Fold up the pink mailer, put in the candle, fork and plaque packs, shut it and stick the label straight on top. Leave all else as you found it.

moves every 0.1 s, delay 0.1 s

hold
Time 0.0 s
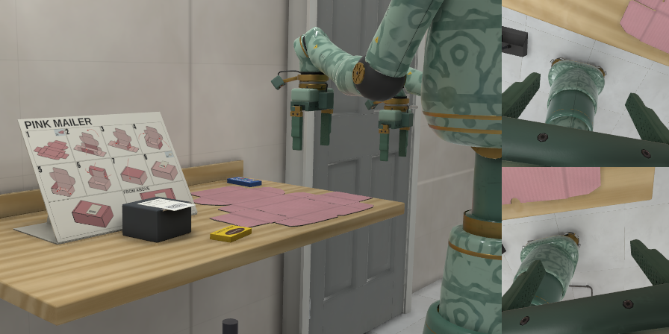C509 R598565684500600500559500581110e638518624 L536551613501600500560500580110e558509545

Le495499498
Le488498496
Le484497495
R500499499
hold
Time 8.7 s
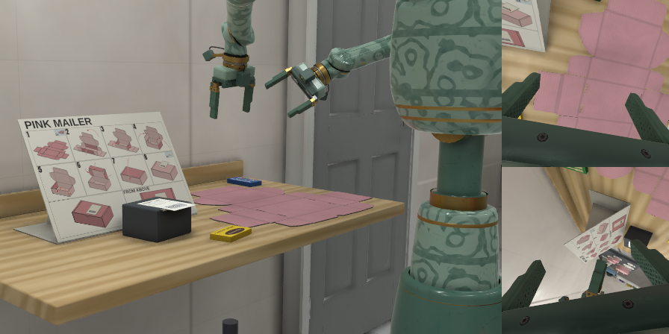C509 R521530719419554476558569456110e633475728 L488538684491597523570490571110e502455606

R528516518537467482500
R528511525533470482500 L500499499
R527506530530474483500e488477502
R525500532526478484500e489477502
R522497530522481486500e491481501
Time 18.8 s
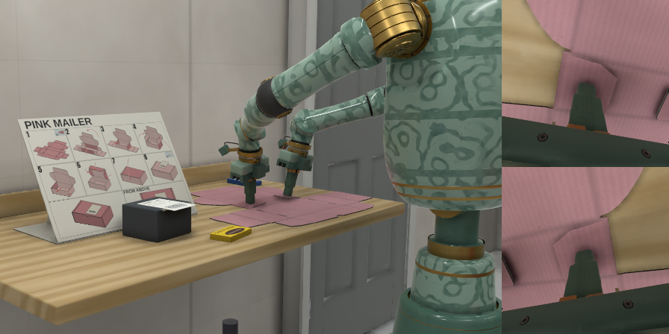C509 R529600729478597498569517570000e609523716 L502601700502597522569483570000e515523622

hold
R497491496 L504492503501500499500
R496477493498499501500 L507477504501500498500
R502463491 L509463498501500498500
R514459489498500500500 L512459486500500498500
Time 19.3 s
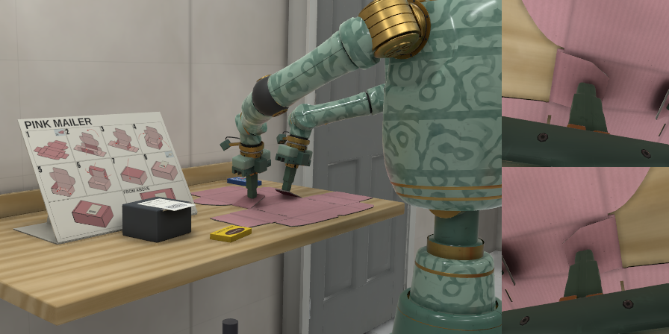C509 R528594727477597497569518570000e610522718 L504595702503597523569481570000e513522621

R532470487498500498500e532486527 L513470468498500499500
R546483488499499496500 L513483454496501499500
R554491488500499494500 L513492446495501499500e477491458
R556494487500500493500 L513495444494501500500
R556498487500500493500 L512498443493501500500
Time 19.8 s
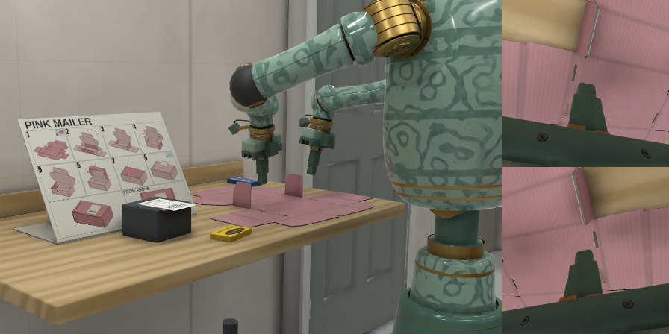C509 R549582721482598496569515571000e627516732 L511584681504598518569484571000e501516603

R557501488500499493500 L512501443492500500500
R557505489501499492500 L512505443492500501500
R556509489502500491500 L511509444492500502500
R552516490502500492500 L510516448492501502500
R545522491501499493500 L509522455493501501500
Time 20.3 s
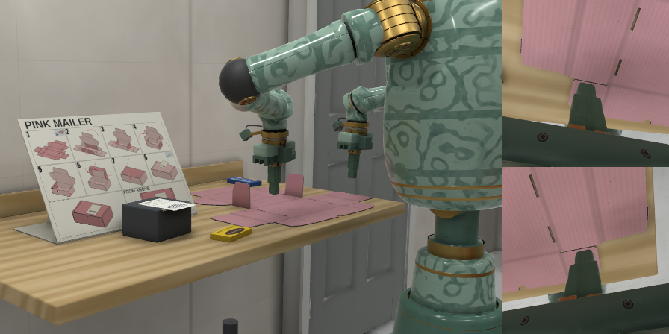C509 R578585715495600499570504571000e646513737 L517586652501600506570495572000e496513583

R528526495 L505527473495500501500
R510526498500500498500 L502527490
R502517500 L500517498
R500506500
hold
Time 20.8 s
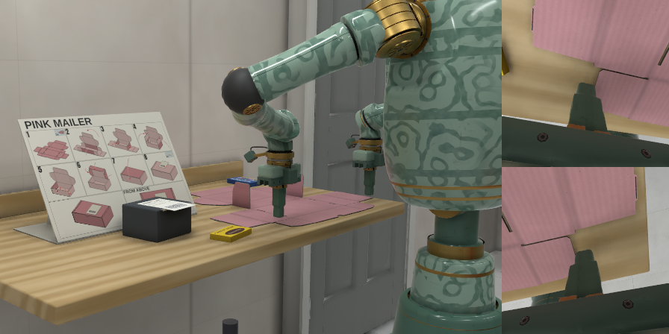C509 R588596714500600500570500572000e653518736 L519598642500600500570500572000e497518578

L501499500
R500501500 L501501500
R501509498 L501509500
R501516497 L502516499
R501515497 L503515499500501500500
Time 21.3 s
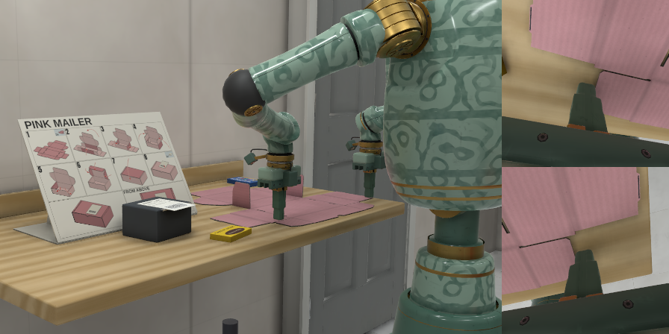C509 R588599713500600500570500571000e653519735 L519600642500600500570500572000e498519578

R500510498 L502510500
R498505497 L503505502
R496501496 L505502504
R496500497
R499500499 L504502504501500499500
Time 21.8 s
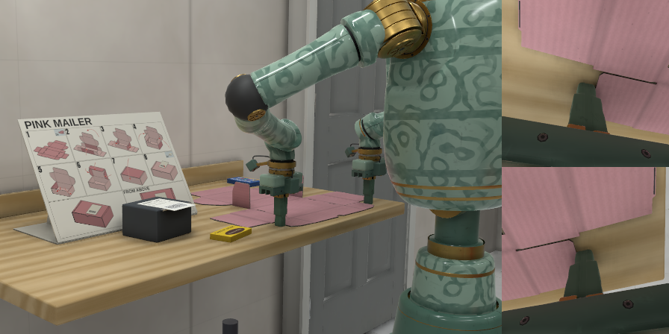C509 R587603711500600500570500572000e651522734 L520603642499600500570501571000e499521579

hold
hold
R500501500
R500502500 L503502503
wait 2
R500501500
L503501503
hold
R500500500
R500497500 L504497503
R499493499 L504493504
R498488497499500502500 L503489504502500498500
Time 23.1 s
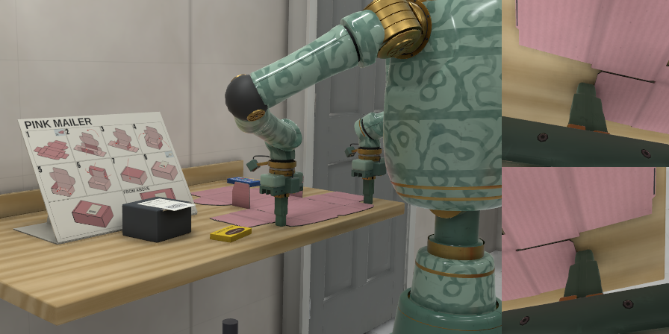C509 R587602712500600500570500571000e651522734 L521603643499600500570501571000e499521580

R497487496497500503500 L504487503504500497500
R497491496 L504490502
hold
R498498498
hold
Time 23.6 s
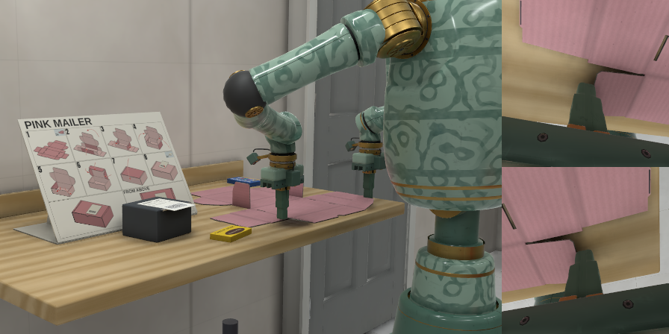C509 R587598711499600498570502571000e652520735 L521599643501600502570497571000e498519578

L502499502
R498498498499500502500 L502498503501500498500
R496492496495500505500 L505492505505500495500
R493486492491500509500 L508485507509500491500
R490484489489500511500 L511483510511500489500
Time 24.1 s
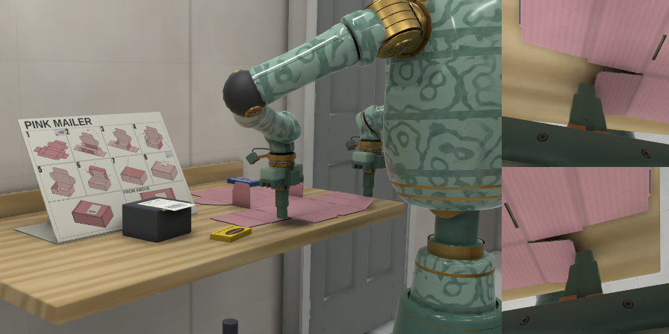C509 R586597711496600496570506571000e654519735 L522598644504600505570494571000e498519576

R488484486488500512500 L514484512512500488500
R485487484489500511500 L516486515511500489500
R484490483490500509500 L518490517509500490500
R483494483494500506500 L517494518506500494500
R483499482498500502500 L518499517502500498500
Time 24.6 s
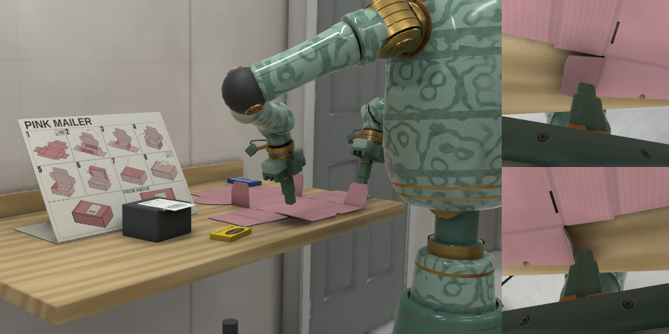C509 R580589704478595477566531568000e660518736 L528590650522595523566468568000e498518571

R483506482502500498500 L518506517498500502500
R483510484505500496500 L516510516496500504500
R485513486506500495500 L515513515495500506500
R488516487506500494500 L513516513494500507500
R490518489506500494500 L511518510494500506500
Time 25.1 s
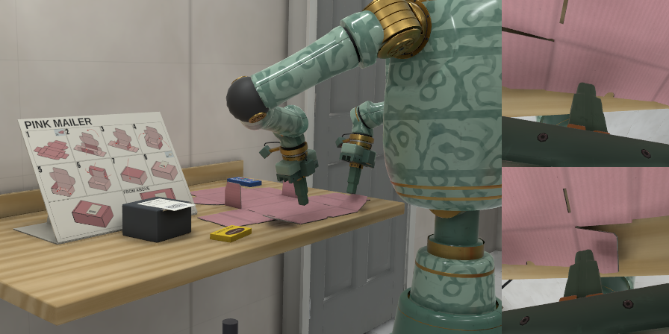C509 R571593695481596481567527569000e647523733 L537594659519596520568473568000e500523583

R493518492505500495500 L508517507496500505500
R496515495 L505515504498500503500
R497512497 L503512503499500501500
R499507498 L502507501
hold
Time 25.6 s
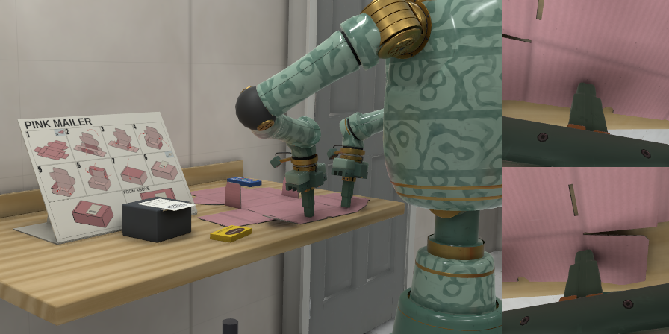C509 R567601692488598487569517570000e637528728 L541602663512598513569482570000e505528593

R500502498500500500500
hold
hold
R505490503500500500500 L501503500
R512481509501501498500 L501504500
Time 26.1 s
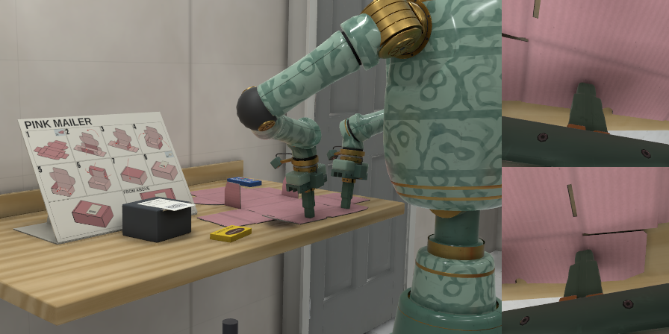C509 R567602692488599488569517570000e637528728 L541602663512598513569483570000e505528594

R524485521505503495500
R535494530507505492500
R534499529507505492500
R526500522505503494500
R514500512503502496500
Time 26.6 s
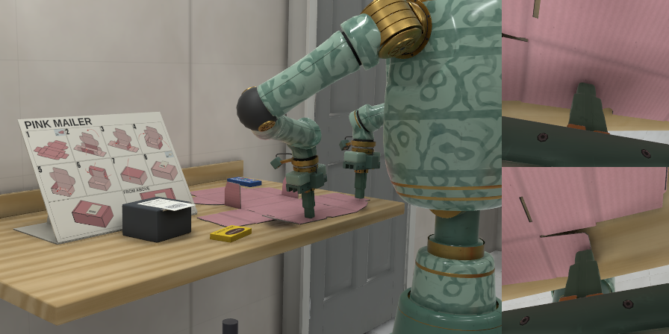C509 R580596703496600497574504567000e645521734 L541602663512599512569483570000e505528594

hold
hold
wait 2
R500500501
R500501501
R500501501
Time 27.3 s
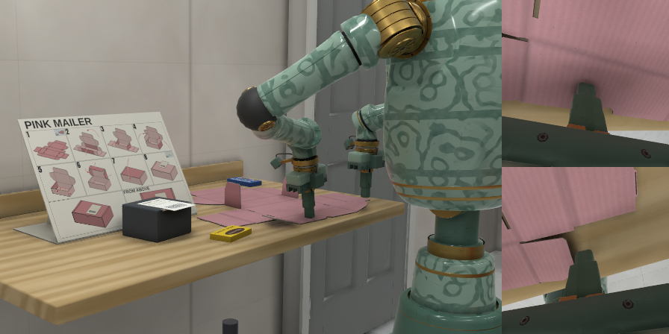C509 R584596706500600500575500566000e647520734 L541602663512599512569483570000e505528594

hold
hold
R499505500
R498511500
R498513500e496504498
R499511499
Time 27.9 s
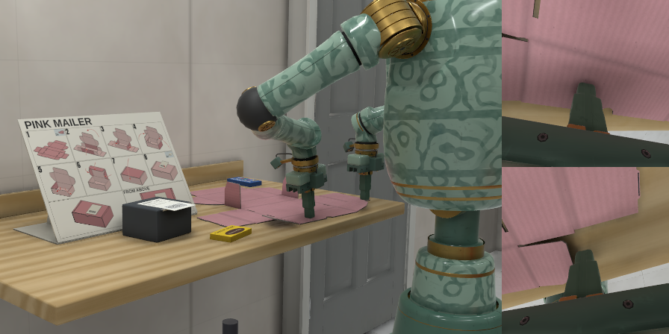C509 R583599706500600500575500566000e646522734 L541602663512599512569483570000e505528594

R496506497
R495501495
R495496496499500502500
R496492498497500504500
R494487496494500507500
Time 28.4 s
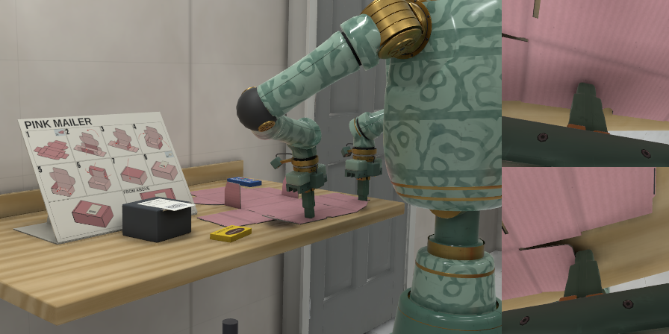C509 R582601704499600500575501566000e644523733 L541602663512599512569483570000e505528594

R492484494492500509500
R490484491491500511500
R487484489490500512500
R486482488490500511500
R485482488492500509500
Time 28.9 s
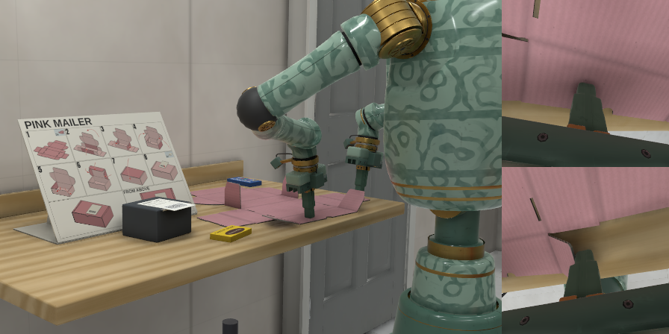C509 R577593701482597485573523564000e652521734 L541602663512599512569483570000e505528594

R483489486495500506500
R481498484499500502500
R481506484502500498500
R482510485504500496500
R484514487505500494500
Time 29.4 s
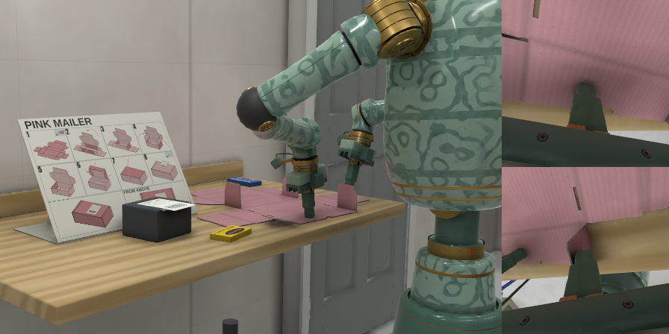C509 R568590693476595479571532563000e646523733 L541602663512599512569483570000e505528594

R486517488505500493500
R489518490505500494500
R493518493505500495500
R496516495503500497500
R497513497
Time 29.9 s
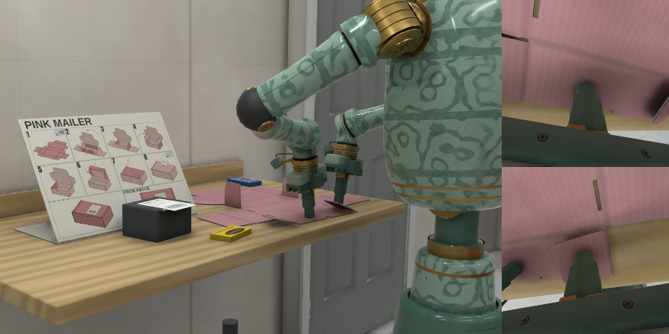C509 R561599687486598488574518565000e631527727 L541602663512598512569483570000e505528594

R499507499
R499506499
hold
hold
L497493497
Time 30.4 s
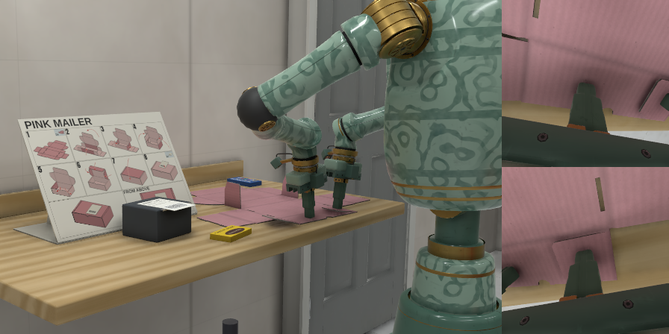C509 R561601686487599489574517565000e630528725 L541602663512599513569483570000e505528594

L492483493
L479480485499501501500
L468484477497502503500
L462491473495503505500
L459496472495503505500
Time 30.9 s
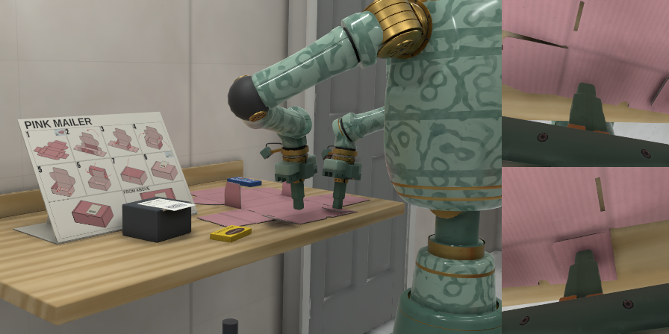C509 R561601686487599489574517565000e630529726 L531595655509599510571487569000e500522587

L459498471495503505500
L461497471495503505500
L469498477496502504500
L477499483497501503500
L487499491498501502500
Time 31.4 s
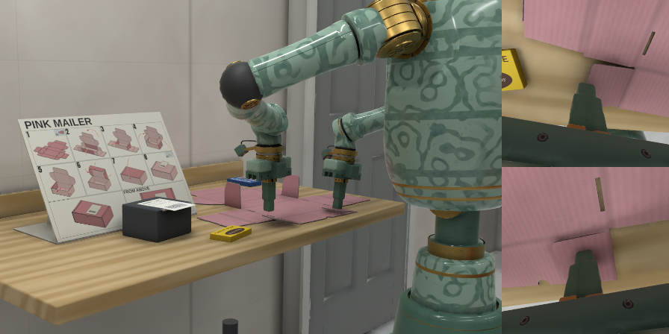C509 R561601686487599489574517565000e630528726 L512594641501600502575498566000e496515574

hold
hold
hold
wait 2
L499501501
hold
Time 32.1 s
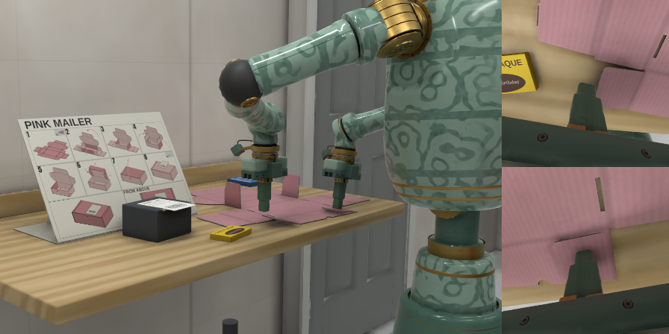C509 R561601686487599489574517565000e630528726 L510593640500600500575500566000e496514573

hold
L499500500
hold
L499502501
L500509502
L500516502
L500517501500499500500
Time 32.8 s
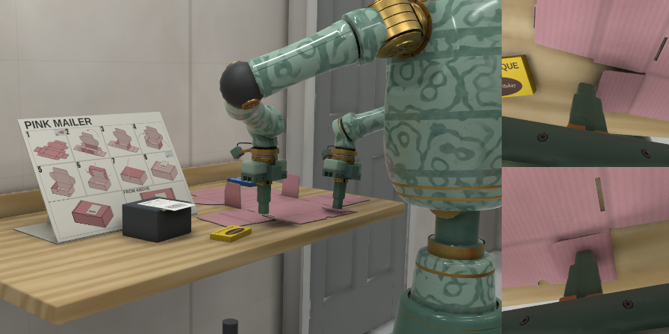C509 R561601686487599489574517565000e630528726 L510596640500600500575500566000e496515574

L501514501
L504508503e501502506
L506502506501500499500
L507493508505500494500
L509486508510500488500
